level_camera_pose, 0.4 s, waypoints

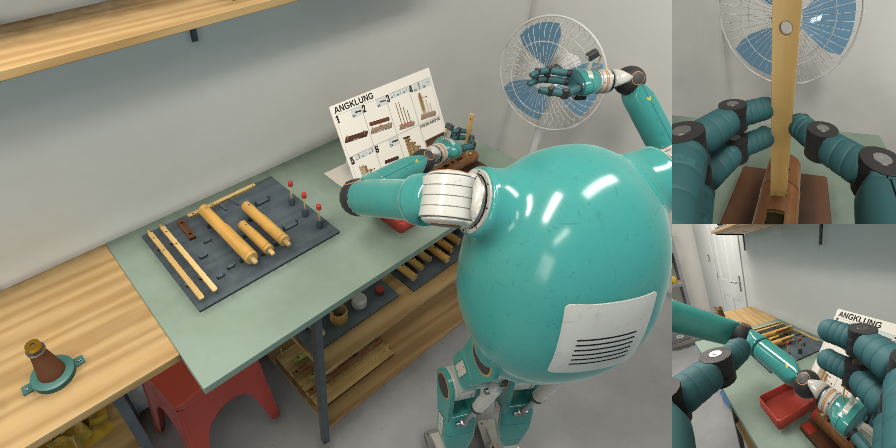R 499 564 1159, -100 -1 -7, -7 -1 100, 46, tips 0 -32 145, 12 31 146, -12 31 146. L 399 831 1353, 71 9 70, 70 0 -71, 7, tips 0 11 144, 12 -13 146, -12 -13 146. Base. Camera 961, -1 66 75, 100 2 0
R625641540400499493493499600046t500500500i500500500m500500500 L600708588571509570570500429007t500500500i500500500m500500500 B500500500

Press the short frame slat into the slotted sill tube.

L600713588571509570570501429000t500474485i500525487m500525487
